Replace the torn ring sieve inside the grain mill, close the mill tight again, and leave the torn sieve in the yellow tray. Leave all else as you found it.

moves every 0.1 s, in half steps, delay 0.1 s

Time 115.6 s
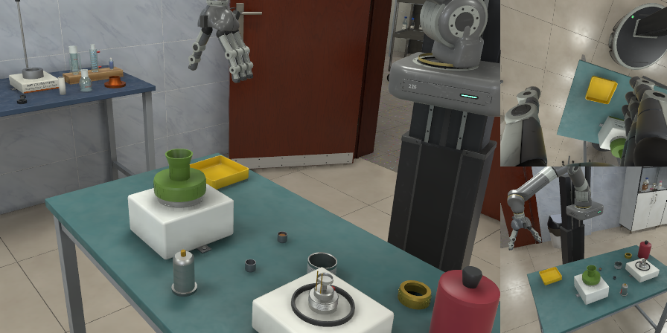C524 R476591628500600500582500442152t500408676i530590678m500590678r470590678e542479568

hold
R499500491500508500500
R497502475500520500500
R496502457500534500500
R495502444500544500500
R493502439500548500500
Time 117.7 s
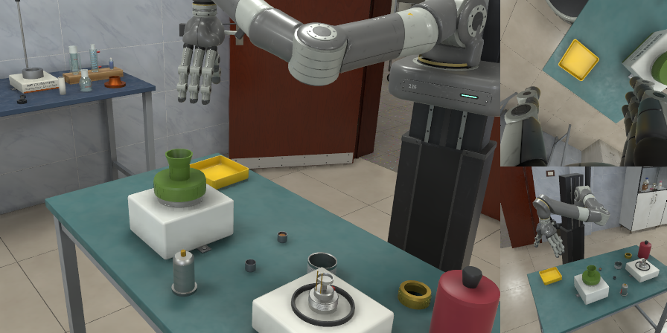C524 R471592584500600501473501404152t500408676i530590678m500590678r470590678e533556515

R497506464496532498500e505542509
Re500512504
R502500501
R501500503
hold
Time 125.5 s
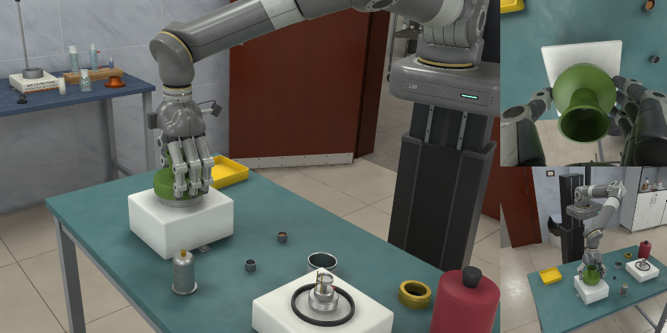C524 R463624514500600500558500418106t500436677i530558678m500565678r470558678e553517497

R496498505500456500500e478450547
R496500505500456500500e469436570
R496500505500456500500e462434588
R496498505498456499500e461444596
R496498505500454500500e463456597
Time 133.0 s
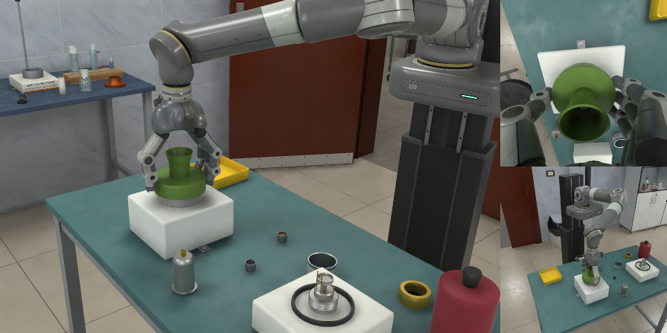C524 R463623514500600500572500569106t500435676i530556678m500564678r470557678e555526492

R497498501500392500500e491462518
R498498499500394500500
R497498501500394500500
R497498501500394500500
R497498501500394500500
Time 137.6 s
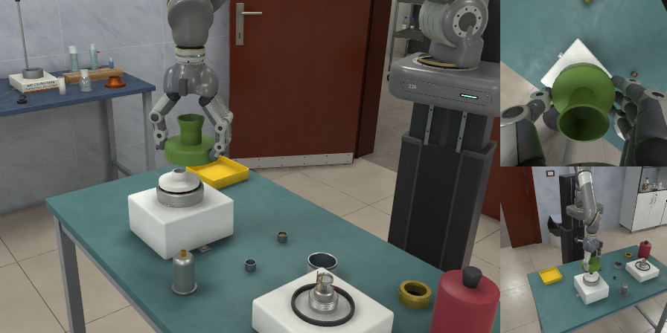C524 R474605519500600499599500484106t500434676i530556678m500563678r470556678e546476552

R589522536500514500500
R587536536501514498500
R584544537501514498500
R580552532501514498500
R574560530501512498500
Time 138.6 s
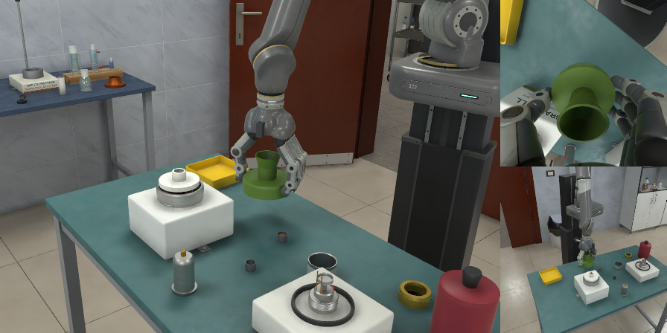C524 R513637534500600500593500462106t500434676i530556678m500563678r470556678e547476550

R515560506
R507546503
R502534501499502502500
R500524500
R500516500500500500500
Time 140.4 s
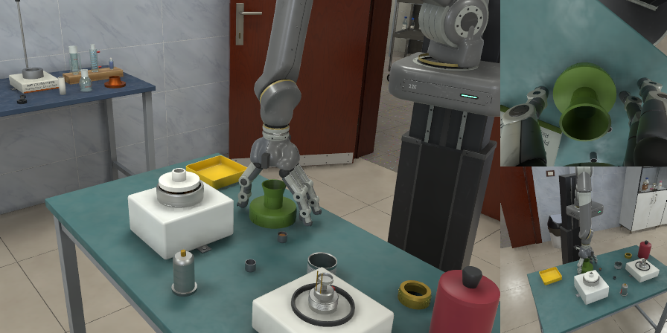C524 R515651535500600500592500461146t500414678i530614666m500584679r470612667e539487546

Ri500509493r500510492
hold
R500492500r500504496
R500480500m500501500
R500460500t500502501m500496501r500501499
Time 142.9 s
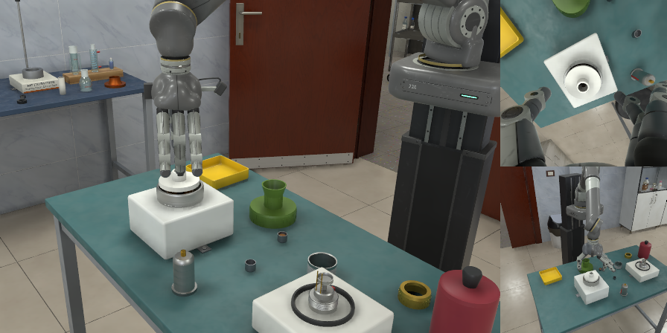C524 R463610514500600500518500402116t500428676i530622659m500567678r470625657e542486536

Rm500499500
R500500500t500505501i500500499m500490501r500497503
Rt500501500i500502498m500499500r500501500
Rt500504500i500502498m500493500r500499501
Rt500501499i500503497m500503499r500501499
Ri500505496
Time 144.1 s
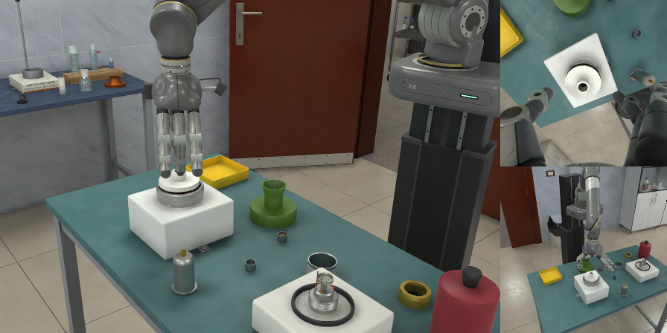C524 R463610514500600500519500402110t500433676i530623659m500566678r470623659e542487536

R497530501t500505500i500502498m500495500r500502498
R497528501t500502500i500502498
R500522500t500504500i500502498m500494500r500502498
R500516500t500501500i500504496m500496500r500504496
R500512500t500503500m500496500r500504496
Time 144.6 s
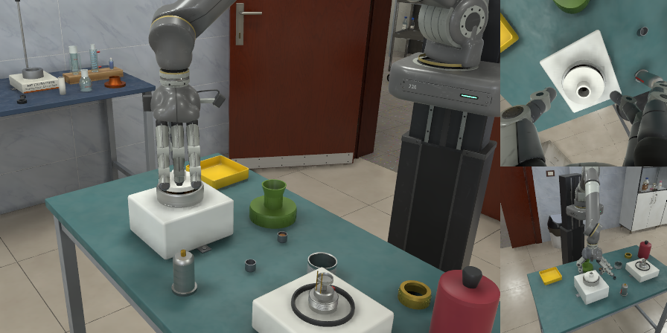C524 R462617514500600500518500402096t500438676i530619662m500558678r470620661e539490536

R500508500t500503500
Rt500504500
Rt500499500m500498500
R502500501t500503500i500504497m500493499r500504497
Rt500506500i500505495m500493500r500505495
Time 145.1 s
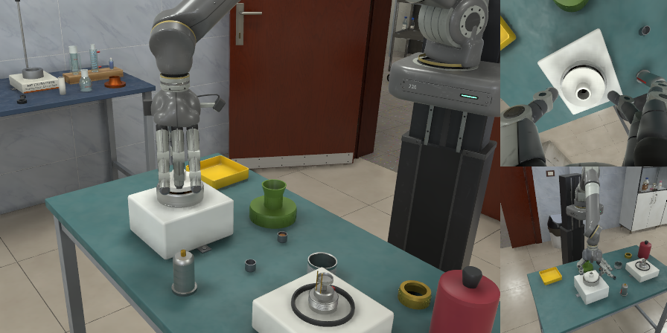C524 R462619514500600500519500402091t500441676i530620662m500555678r470620662e539491536

Rt500511500m500488500
Rt500510500m500488500
Rt500511500m500488500
Rt500512500m500488500
Rt500512500m500488500
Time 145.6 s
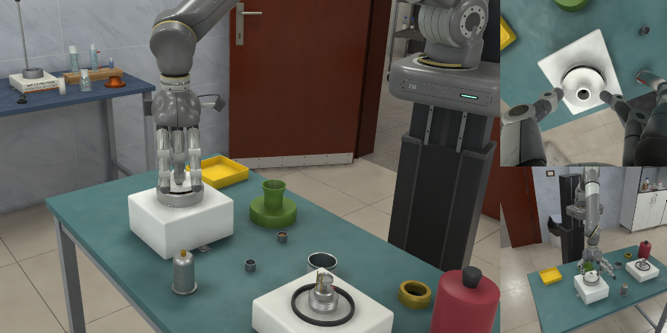C524 R462619514500600500519500402062t500453676i530624657m500539678r470624657e539491536

Rt500512500m500488500
Rt500512500m500488500
Rt500512500m500489500
Rt500512500m500495500
Rt500505500m500499500
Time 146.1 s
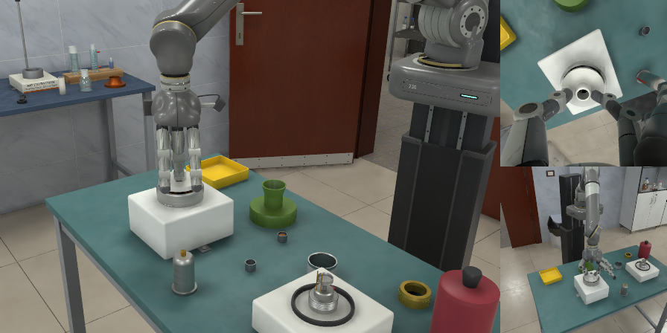C524 R463619514500600500519500402028t500471676i530624657m500522679r470624657e539491536

Rt500501499i500498502m500494498r500498502
Rt500503497i500496504m500487495r500496504
Rt500506497i500493506m500484494r500493506
Ri500492506m500486495r500492506
Rt500509498i500492506m500486496r500492506
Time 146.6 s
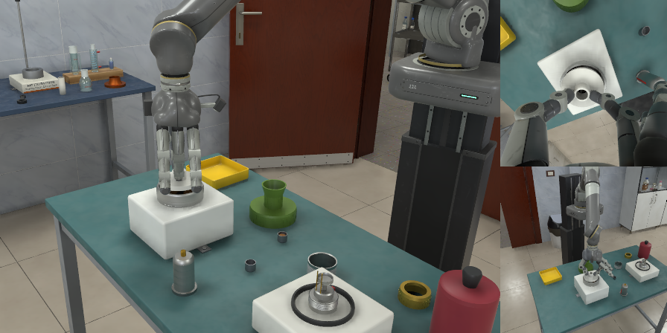C524 R463619514500600500519500402025t500471675i530620661m500520677r470620661e539491536

Ri500492506r500492506
Ri500492505m500487496r500492505
R499498502i500492505r500492505
R499488502i500492505m500486495r500492505
R498476504500502500500i500492505r500492505
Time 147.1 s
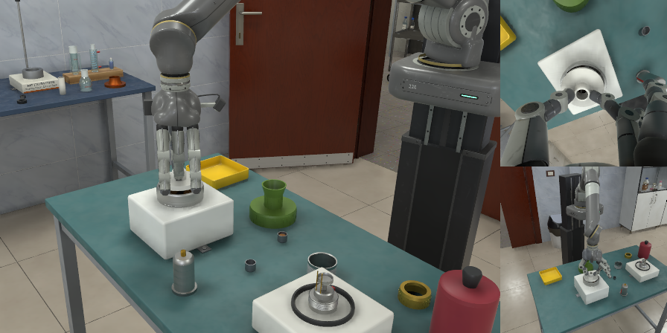C524 R462618514500600500519500402025t500472676i530606670m500520678r470606670e540490536

R491466516500512500500t500509497i500492505r500492505
R484464534500524500500i500491504r500491504
R474472554500538500500
R465482570500548500500e491506511
R460496577500554500500
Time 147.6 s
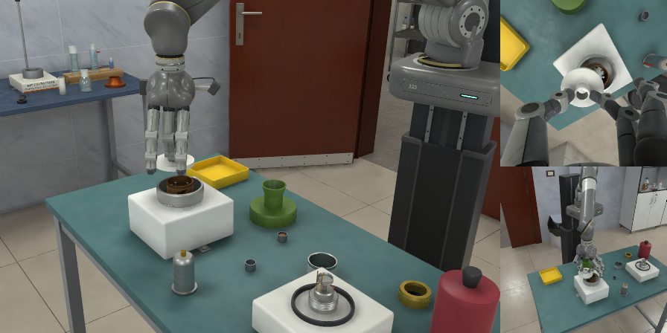C524 R458610523499600500496500400025t500472675i530595676m500520678r470595676e540488538

R461510579500556500500
R461526579500554500500
R462542577500552500500
R465560570500548500500
R470576559500542500500
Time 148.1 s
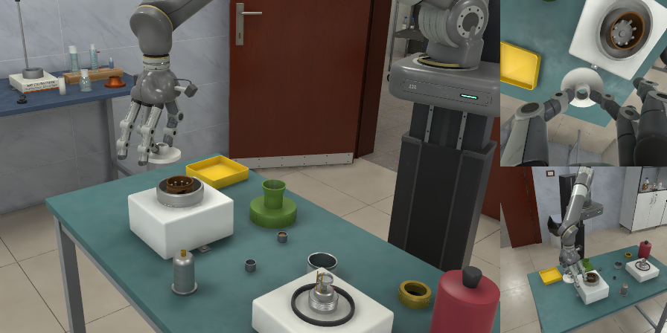C524 R447617545500600500446500416025t500472675i530595676m500520678r470595676e533496543

R478586543499530502500
R485588531499520502500
R492578519501512503500
R496566509501506503500
R497552501
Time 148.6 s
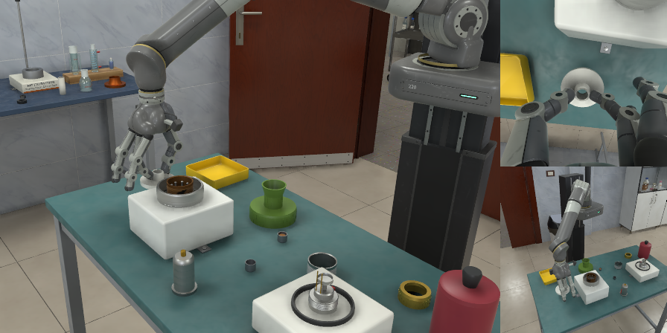C524 R442640555500600500428500430025t500472675i530595676m500520678r470595676e524514547

R500540500
R500526500
R501518498
R501512498
R500510500t500507498m500490496
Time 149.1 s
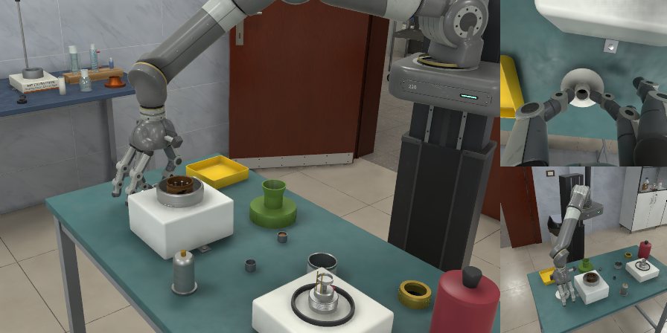C524 R442648555500600500428500431025t500472675i530595676m500520678r470595676e522521548

Rt500502499m500496499
Rt500499500m500501500
Rt500498500m500502500
Rt500497500m500503500
Rt500496500m500504500
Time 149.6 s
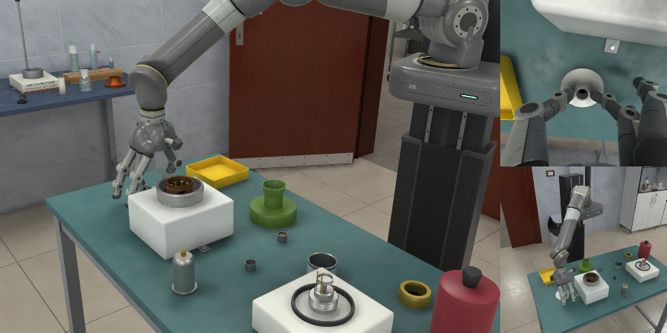C524 R442649555500600500428500430029t500470676i530595676m500522678r470595676e522522548

Rt500495500i500513493m500508500r500514493
Rt500498500i500520489r500520489
hold
Rt500501500i500514491r500515490
Ri500511491r500512491
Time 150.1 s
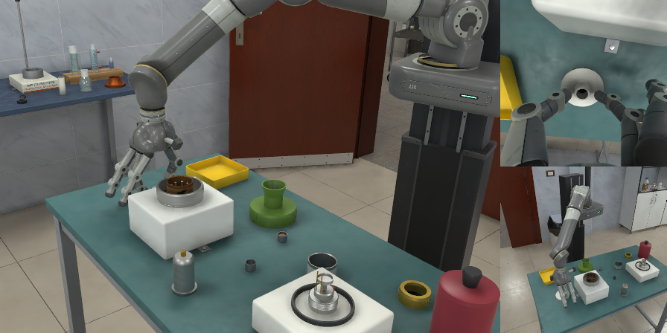C524 R442649555500600500428500430041t500466676i530613666m500530678r470613666e522522548

Ri500509493
Ri500506495r500504496
hold
Ri500501499r500502498
R502498501r500503497
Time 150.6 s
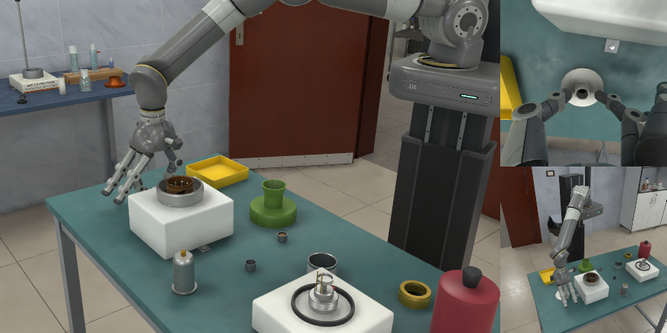C524 R442649555500600500428500430040t500467676i530624657m500530678r470621661e522522548

R502486501r500503497
R501470498r500505496
R501446498
R502426496t500503500m500497500r500504496
R505408489i500499501m500495499r500500499
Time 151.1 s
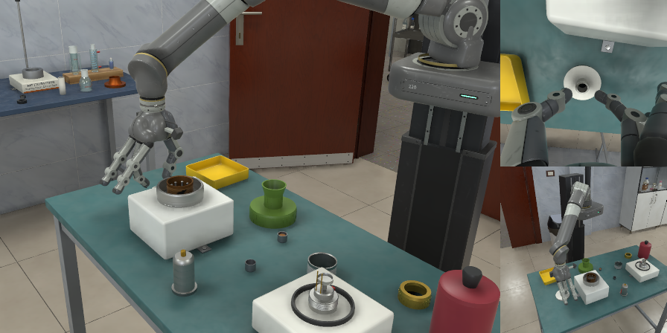C524 R442638554499600500428499430039t500468676i530624657m500530678r470625657e524513548

R509400478501496498500i500501500m500497500r500500499e529436482
R515400463501492498500t500501500m500498500r500501500e534436475
R522410446501490498500t500504499i500496503m500494498r500499502e535442471
R527428429501486498500t500504500i500499501m500496500r500501500
R533448414501484498500m500496500
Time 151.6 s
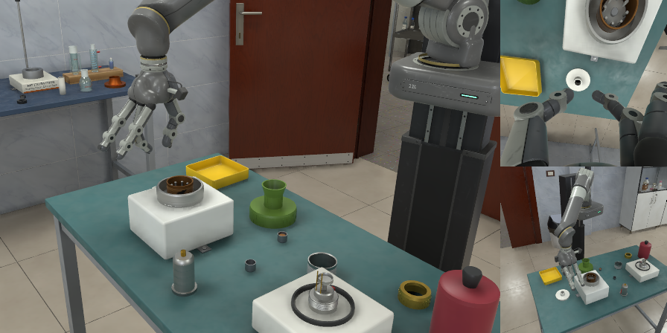C524 R446615545499600500433499426030t500471675i530621660m500524677r470625657e532499543

R537474403501482498500t500503501m500498501
R539492399501480498500t500504501i500503497m500496501
R536508407501482498500t500504500m500496500
R530516417500484500500t500505500m500495500
R525522434498488499500t500505500
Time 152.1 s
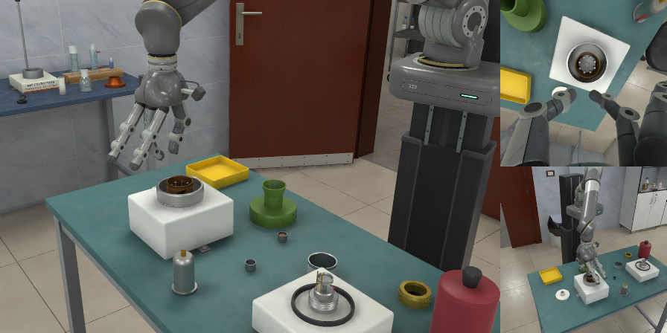C524 R456611519499600500447500415020t500476676i530622659m500520678r470625656e540492532

R520520450498490499500t500502499i500502498m500497499r500499501
R513516469500494500500t500505498i500500499m500492497r500496503
R508512480500496500500t500502499i500503497m500498499r500499500
R504508491t500505499i500502498m500494498r500499501
Rt500507498i500499501m500491497r500493506
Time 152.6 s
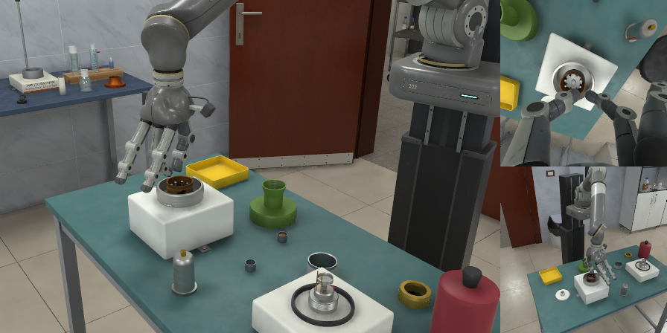C524 R460615508500600500453500412009t500481675i530619662m500513676r470622659e542493527

Rt500507498i500495504m500490496r500492506
Rt500498502i500505496m500506503r500502498
Ri500505495m500510504
Ri500506494
Ri500505496
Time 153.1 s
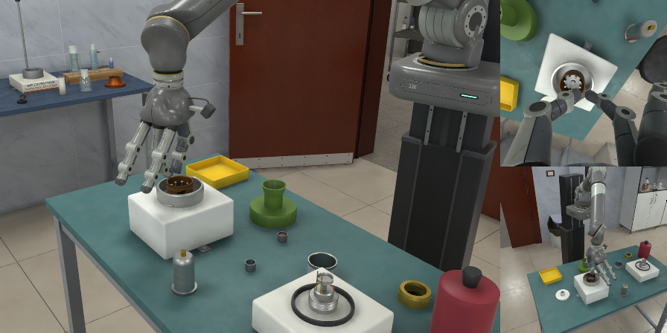C524 R460616508500600500453500412008t500483675i530620662m500514677r470623658e542493527

Ri500505496
R500502500t500499500
R500510500i500504496
R499522502
R497528501
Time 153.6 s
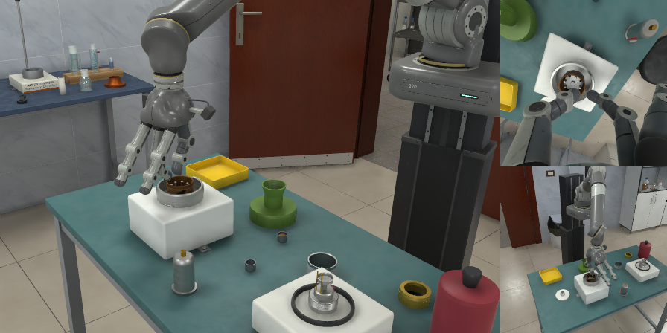C524 R460618508500600500453500412011t500482676i530624658m500516678r470624657e541495527

R498526499
R500522500
R502518501
R500512500
R500508500
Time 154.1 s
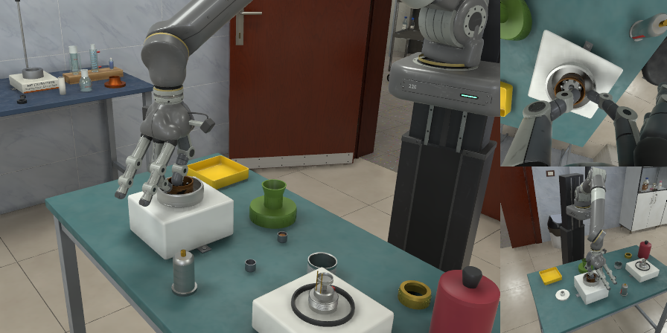C524 R460624508500600500453500412012t500482676i530625657m500516678r470624657e539498526

hold
hold
Rt500505500m500497501
Rm500496501
Rt500505500m500496500
Rt500505500m500494500
